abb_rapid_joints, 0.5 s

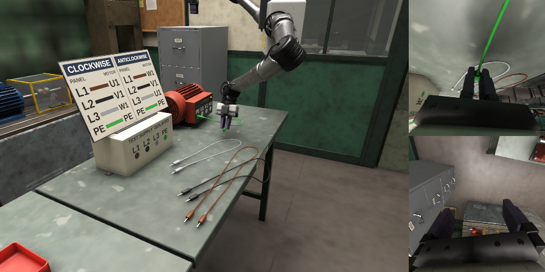R joints 134 42 -118 83 -60 97 -145, 541 -304 1428, 0 0 -100, 0 100 0, 94. L joints -6 80 -40 122 31 -72 128, 279 490 919, 11 38 -92, -96 28 1, 13. Torso joints 492. Camera 238 1609 1374, 11 -90 -41, -99 -12 0
T_ROB_R: MoveAbsJ [134.0,42.3,-118.5,83.5,-59.6,97.2,-145.0], vmax, fine, tool0;
T_ROB_R: g_MoveTo 94.0;
T_ROB_L: MoveAbsJ [-6.2,79.8,-40.1,121.5,31.5,-72.1,127.8], vmax, fine, tool0;
T_ROB_L: g_MoveTo 12.7;
Set_torso [492.0];

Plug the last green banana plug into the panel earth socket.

T_ROB_L: MoveAbsJ [-0.3,84.1,-37.6,106.5,43.0,-54.6,92.7], vmax, fine, tool0;
T_ROB_L: g_MoveTo 0.0;
